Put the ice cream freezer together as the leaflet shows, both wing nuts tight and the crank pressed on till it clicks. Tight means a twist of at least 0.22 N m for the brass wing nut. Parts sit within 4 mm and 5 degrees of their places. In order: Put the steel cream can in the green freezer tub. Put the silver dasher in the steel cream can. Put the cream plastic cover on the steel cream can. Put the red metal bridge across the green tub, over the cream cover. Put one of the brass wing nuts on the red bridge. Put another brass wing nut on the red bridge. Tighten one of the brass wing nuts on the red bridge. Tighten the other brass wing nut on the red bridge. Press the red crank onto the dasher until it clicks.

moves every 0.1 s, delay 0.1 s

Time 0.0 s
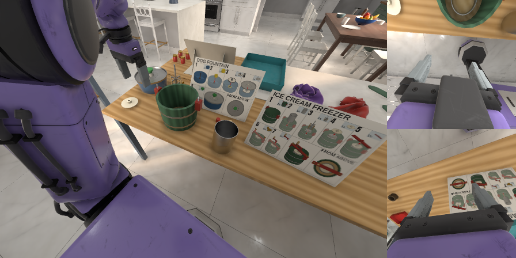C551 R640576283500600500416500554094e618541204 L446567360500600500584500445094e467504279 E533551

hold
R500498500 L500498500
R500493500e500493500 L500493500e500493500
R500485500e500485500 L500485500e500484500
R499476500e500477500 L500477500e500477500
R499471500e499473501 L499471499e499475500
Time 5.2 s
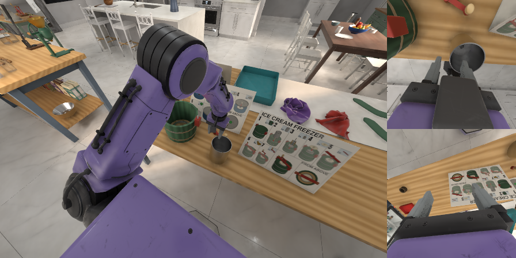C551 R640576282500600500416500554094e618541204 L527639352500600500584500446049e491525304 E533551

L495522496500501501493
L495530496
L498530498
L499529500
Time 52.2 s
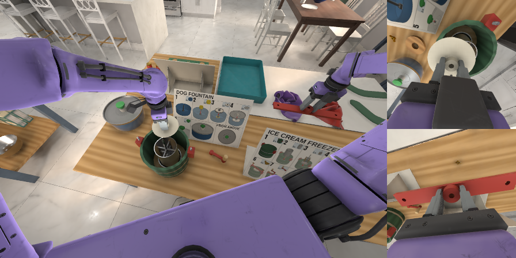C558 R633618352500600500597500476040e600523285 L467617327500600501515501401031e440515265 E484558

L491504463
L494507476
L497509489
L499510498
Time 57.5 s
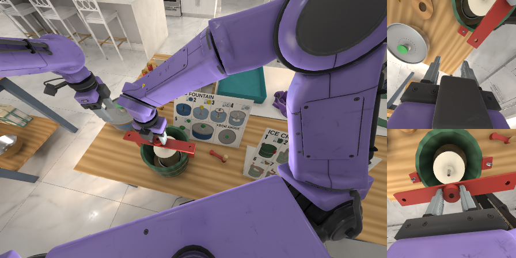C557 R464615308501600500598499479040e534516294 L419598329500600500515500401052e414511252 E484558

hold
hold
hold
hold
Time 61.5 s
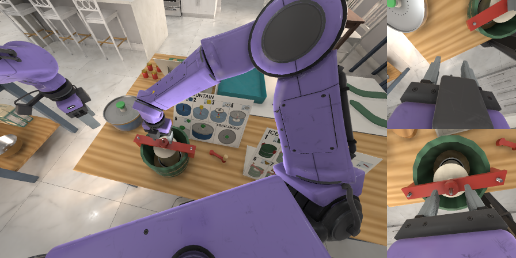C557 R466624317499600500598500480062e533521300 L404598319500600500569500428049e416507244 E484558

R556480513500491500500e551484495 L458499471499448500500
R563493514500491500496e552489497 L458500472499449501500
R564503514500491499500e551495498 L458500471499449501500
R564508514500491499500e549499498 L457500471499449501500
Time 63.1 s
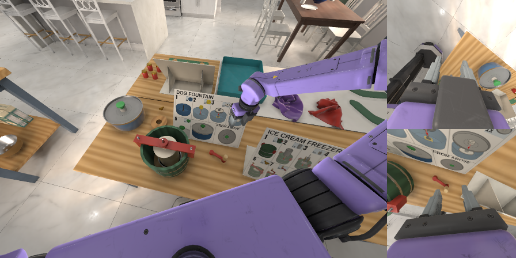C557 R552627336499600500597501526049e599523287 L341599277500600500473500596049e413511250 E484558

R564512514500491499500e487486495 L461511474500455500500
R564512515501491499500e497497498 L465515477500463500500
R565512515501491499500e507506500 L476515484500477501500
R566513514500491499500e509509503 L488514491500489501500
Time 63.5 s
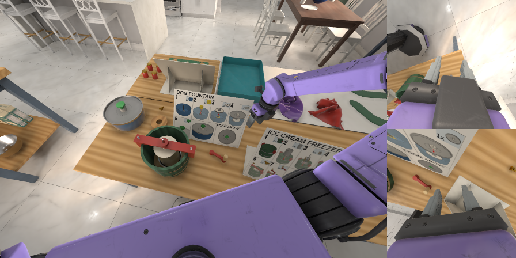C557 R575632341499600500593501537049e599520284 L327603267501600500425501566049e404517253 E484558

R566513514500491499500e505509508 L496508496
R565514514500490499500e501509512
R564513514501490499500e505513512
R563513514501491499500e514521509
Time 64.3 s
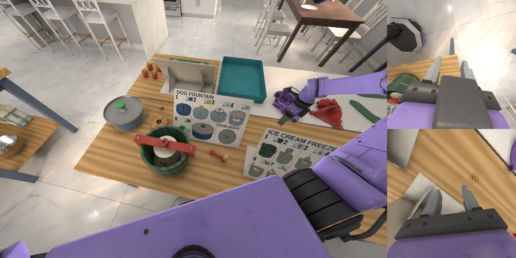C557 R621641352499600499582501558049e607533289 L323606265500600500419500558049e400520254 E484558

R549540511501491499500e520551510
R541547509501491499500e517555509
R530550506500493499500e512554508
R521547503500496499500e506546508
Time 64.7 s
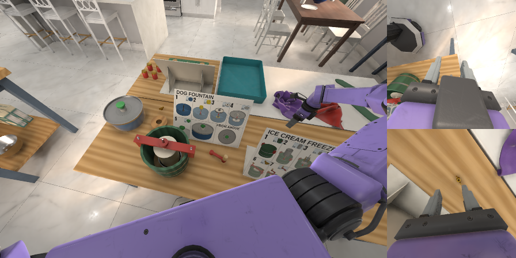C557 R639655356499600500574501567049e615551293 L323606265500600500419500558049e400520253 E484558

R512536501e501532509
R506525500
R501512501
R500505500501500500500
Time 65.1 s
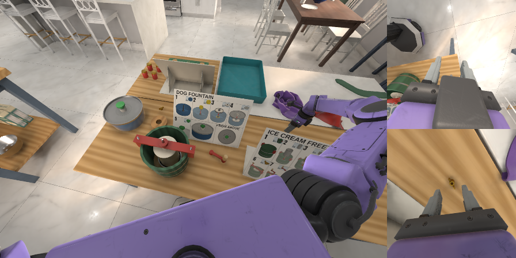C557 R645669357500600499572501570049e615565296 L323606265500600500419500558049e400520253 E484558

hold
hold
hold
hold
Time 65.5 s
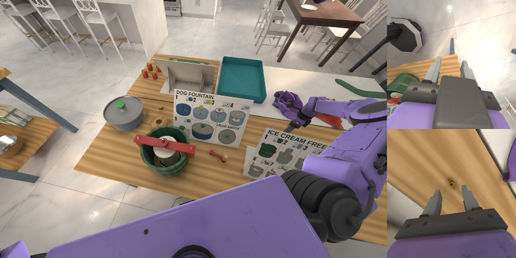C557 R645670357500600500572500570049e616566296 L323606265500600500419500558049e400520254 E484558

L500500500
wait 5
L500500501
hold
hold
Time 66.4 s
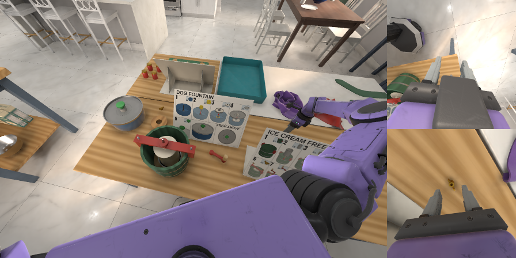C557 R645670357500600500572500570049e616566296 L323606265500600500419500558049e400520254 E484558

hold
R500511501500500500491
R500523501
R500531500
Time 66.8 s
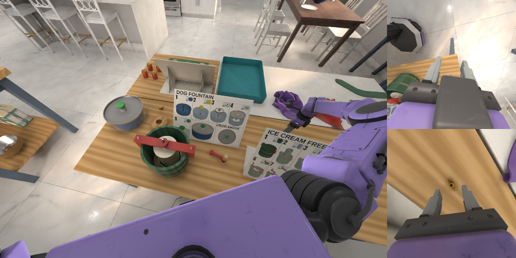C557 R645672357500600500572500570040e616566297 L323606265500600500419500558049e400520254 E484558

R500529500 L501500500
R500523501
R500516500
R500509500
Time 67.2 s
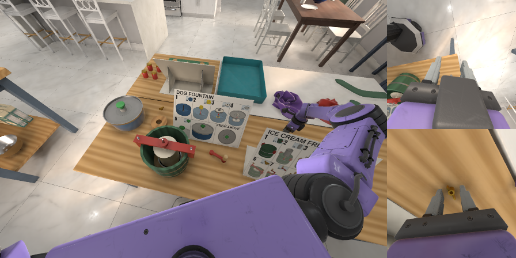C557 R645683357500600499572501570040e613574301 L323606265500600500419500558049e400520253 E484558

hold
hold
R500500500501501500460
hold
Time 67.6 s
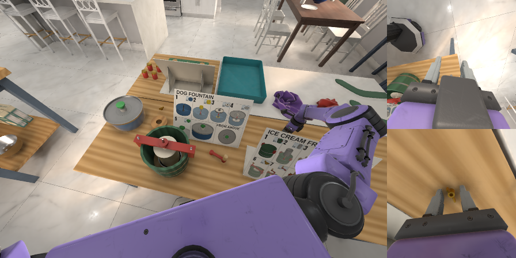C557 R645684357500600500572500570040e612576302 L324606265500600500419500558049e400520254 E484558

hold
hold
hold
hold
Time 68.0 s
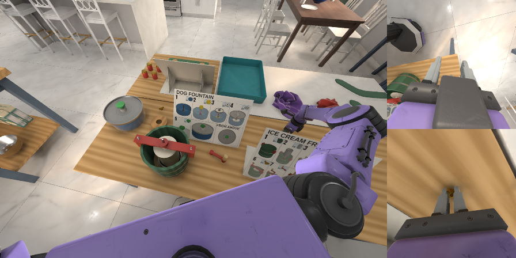C557 R645684357500600500572500569015e612576301 L323606265500600500419500558049e400520254 E484558

R499492500
R499483500
R497467500
R495456499
R489451498499499500500e510464481
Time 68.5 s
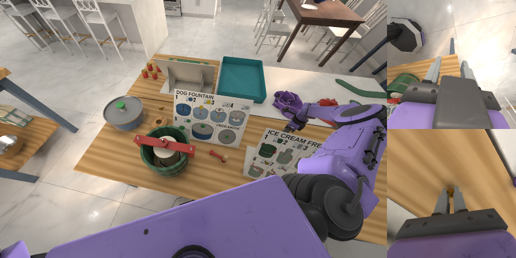C558 R645679357500600501572500569015e614571298 L323606265500600500419500558049e400520253 E484558

R485451497e502459487
R480452496e494452492
R473451494e490449492
R464452492e486447490
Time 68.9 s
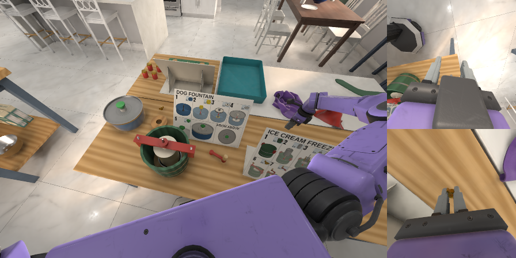C557 R639661357500600501572499570015e616556293 L323606265500600500419500558049e400520254 E484558

R457457490e478446493
R450463488e474450496
R446471488e473457496
R442477488
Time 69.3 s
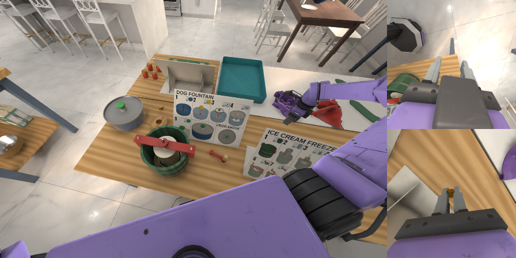C557 R625645354500600501572499570015e610537290 L323606265500600500419500558049e400520254 E484558

R440482489
R439485488
R438486488e475475498
R438487488e473476499
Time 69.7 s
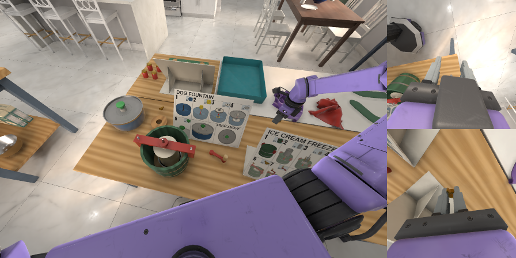C557 R604638350500600500572499570015e601526288 L323606265500600500419500558049e400520254 E484558

R438486488500500500500e472478500
R438487488e473481499
R438487488e473483499
R438487488e473485499
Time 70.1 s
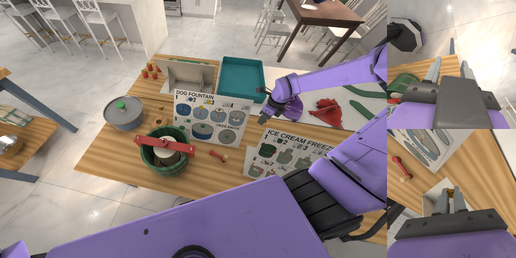C557 R582633345501600501572499569015e591517288 L324607265500600500419500558049e400520254 E484558

R438487488e476488499
R438487488
R438487488
R438486488
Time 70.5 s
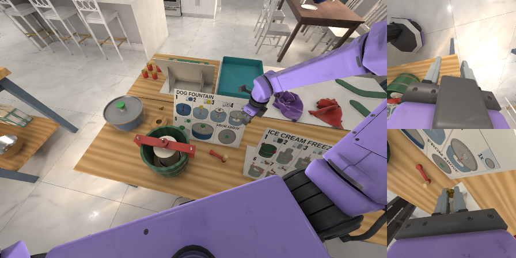C557 R559628341501600501572499569015e581512287 L324606265500600500419500558049e400520254 E484558

R438486488e472492502
R438487487e470493502
R437488487e476497506
R437489487e481501510
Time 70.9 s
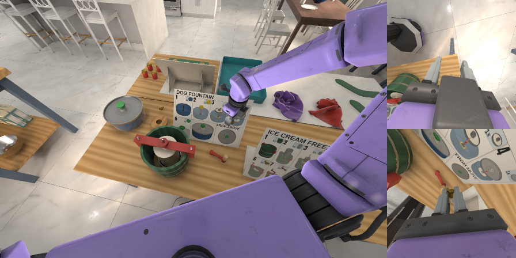C557 R537623337501600501572499569015e571509287 L323606265500600500419500558049e400520254 E484558

R437491488e482505514
R440495489e481507517
R444500489
R454505491
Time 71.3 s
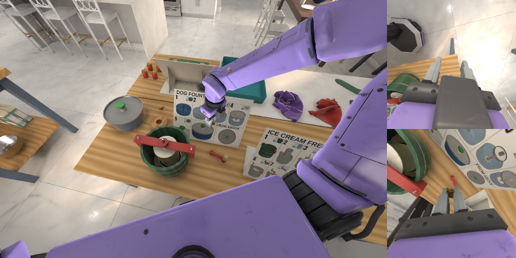C557 R515620332501600501572499569015e563510292 L324606265500600500419500558049e400520254 E484558

R469510493
R483510496
R494507498
L501499500
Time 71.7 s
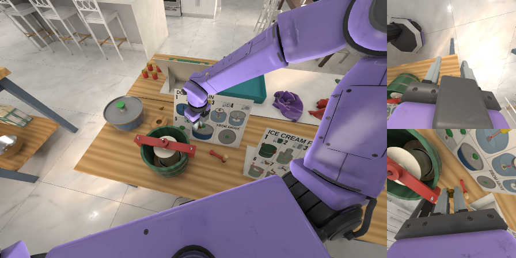C557 R502622330501600500572499569015e556512296 L324607265500600500419500558049e401520254 E484558

R500501500
hold
hold
hold
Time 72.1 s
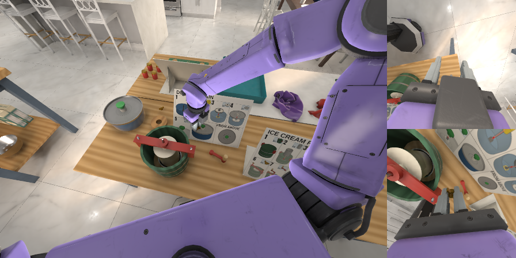C557 R502623330500600500572500569015e555513296 L323606265500600500419500558049e400520254 E484558

hold
hold
hold
R501500500
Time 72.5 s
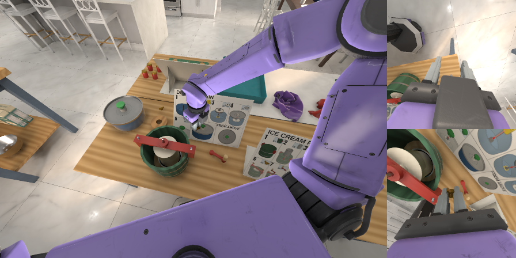C557 R502623330500600500572500570015e555513296 L323607265500600500419500558049e400520254 E484558

hold
R501500500
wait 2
B500500499
B500500493
B500500482
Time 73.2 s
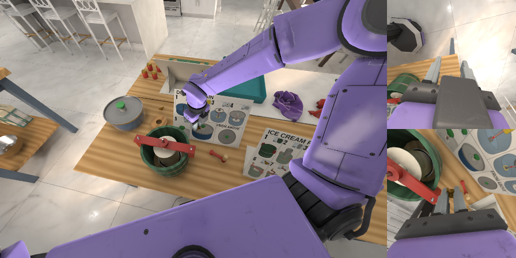C557 R502623330500600500572500570015e555513296 L323607265500600500419500558049e400520253 E484558

R501500501 B500500471
R502500501 L502499502 B500500461
B500500452
R502500500 L501499502 B500500443
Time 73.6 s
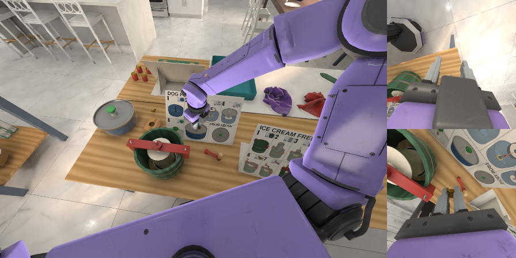C557 R502623330500600500572499569015e554513297 L324607265500600500419500558049e400520252 E484558

B500500435
L500500501 B500500429
L501500501500501500500 B500500424
R501500500500501500500 B500500421
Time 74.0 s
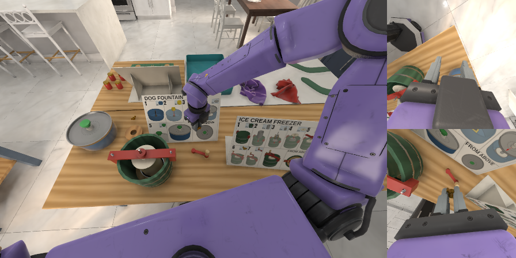C557 R502623330500600500572500569015e554513298 L324607265500600500419500558049e400520251 E484558

B500500418
B500500417
B500500417
B500500419
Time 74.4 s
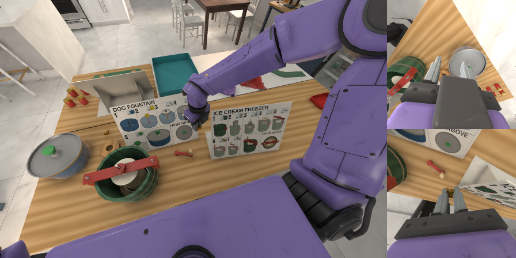C557 R502623330500600500573500569015e553512298 L324607266500600500419500559049e399520250 E484558

B500500422
B500500427
B500500433
B500500440
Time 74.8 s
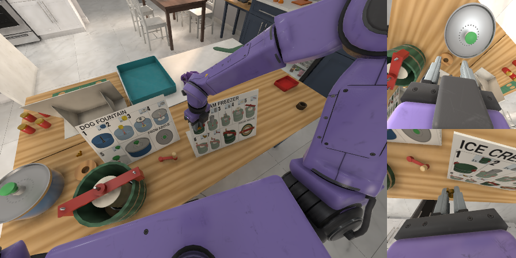C557 R502623330500600500573500569015e554512297 L324607265500600500419500559049e399520251 E484558

B500500447
L500500498 B500500456
B500500467
B500500477
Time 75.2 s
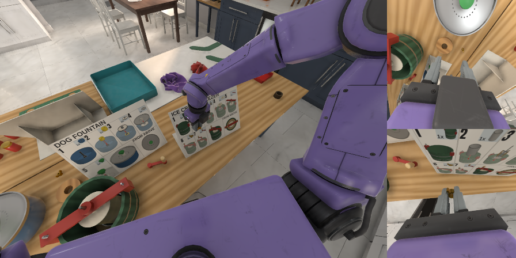C557 R502623330500600500573500569015e554512297 L324606265500600500419500559049e400520252 E484558

R499499499500499500500 L499500498 B500500488
R498499499 L499500498500499500500
L499500498
R499500500
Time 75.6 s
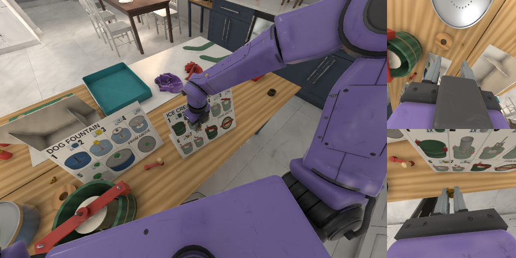C557 R502623330500600500572500569015e555513296 L323606265500600500419500558049e400520254 E484558

hold
hold
hold
hold
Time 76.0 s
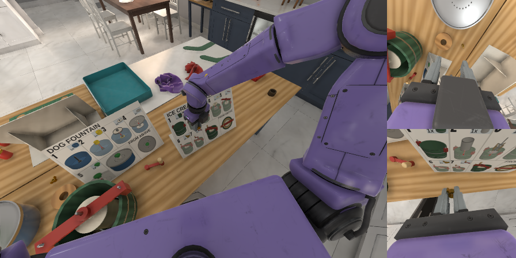C557 R502623330500600500572500570015e555513296 L323606265500600500419500558049e400520254 E484558

hold
L498506504
L496513509
L492526518
L488537525
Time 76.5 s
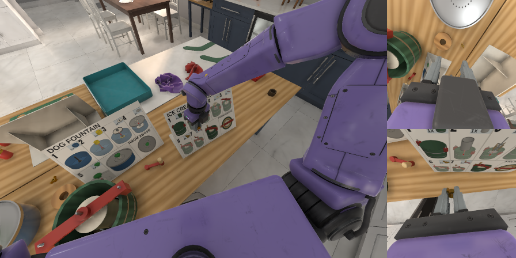C557 R502623330500600500572500569015e555513296 L323609267500600500419500558049e399521255 E484558

L486546528
L486551528
L487553526
L489555523
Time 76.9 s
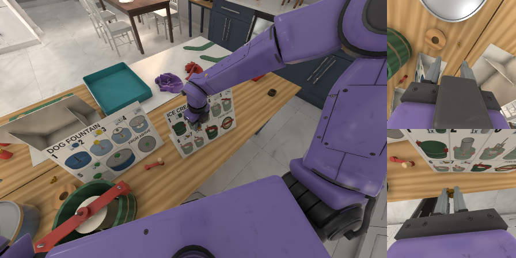C557 R502623330500600500572500569015e556513296 L318626276501600499419501558049e392532259 E484558

L491556520
L492558517
L493559514
L494559511
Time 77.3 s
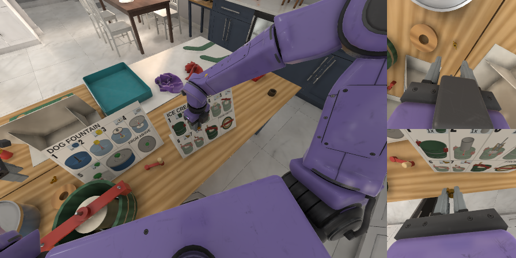C557 R502623330500600500572500569015e555513296 L314647284501600499419501558049e385548263 E484558

L497555507
L498548504
L499535502
L500523501
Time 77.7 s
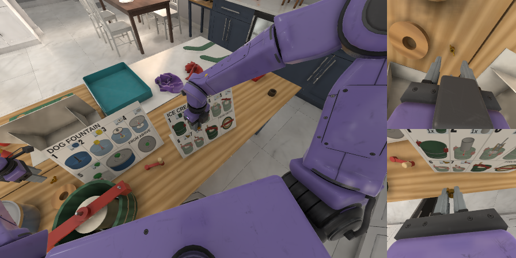C557 R502623330500600500572500569015e556513296 L313666286501600499419501558049e381565264 E484558

L500511501
hold
hold
hold
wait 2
